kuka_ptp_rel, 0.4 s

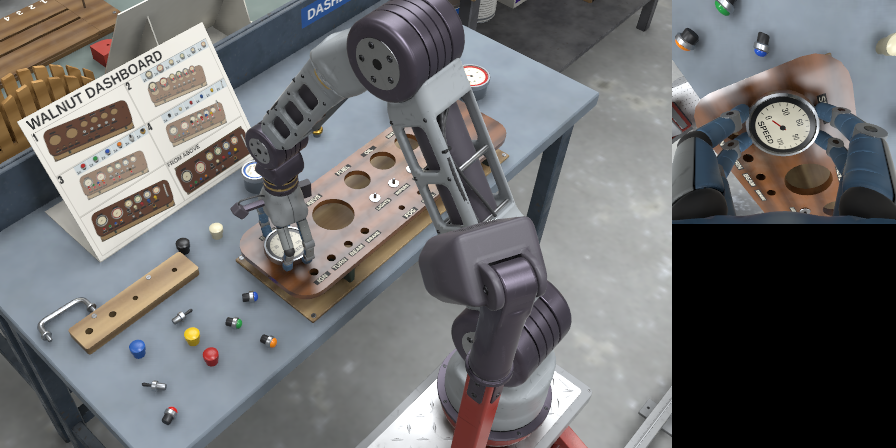R joints -1 25 121 0 34 20, 722 11 83, -1 0 -100, 95 -32 -1, 71, tips 19 -45 146, 18 42 146, -18 43 147, -18 -46 146. Torso joints 441. Base. Camera -2 627 1184, 47 -48 -74, -72 -69 0

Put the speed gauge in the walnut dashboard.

PTP_REL {A1 0.00, A2 -0.03, A3 -0.07, A4 0.00, A5 0.12, A6 0.00}
GRIP(71.6)
SET_thumb({thumb_x 0.3, thumb_y -18.0, thumb_z 2.1})
SET_index({index_x -1.0, index_y 28.1, index_z 5.0})
SET_middle({middle_x -1.0, middle_y 28.1, middle_z 5.0})
SET_ring({ring_x -1.0, ring_y -30.1, ring_z 4.0})
